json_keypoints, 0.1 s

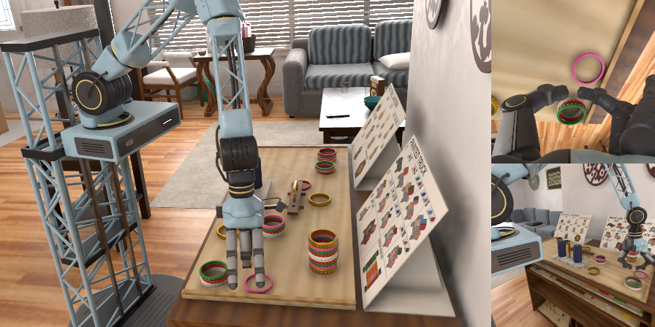R 621 -220 59, 5 -11 -99, 41 -91 12, 14, tips 0 -20 158, 30 125 157, 0 17 160, -30 125 157. Base. Camera 1045 -1045 723, -41 82 -40, 91 41 -7
{"arm": {"points": [614.9, -206.3, 177.8, 614.3, -204.2, 56.6, 628.1, -235.0, 60.8], "thumb": [0.0, -19.9, 157.7], "index": [30.3, 124.6, 156.8], "middle": [0.0, 17.4, 160.0], "ring": [-30.3, 124.6, 157.0]}, "base": [0.0, 0.0, 0.000]}

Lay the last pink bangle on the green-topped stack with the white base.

{"arm": {"points": [639.4, -202.2, 171.6, 640.0, -200.2, 50.4, 651.6, -232.0, 54.7], "thumb": [0.0, -19.3, 157.9], "index": [30.3, 124.2, 157.3], "middle": [0.0, 17.5, 159.9], "ring": [-30.3, 125.4, 156.9]}}
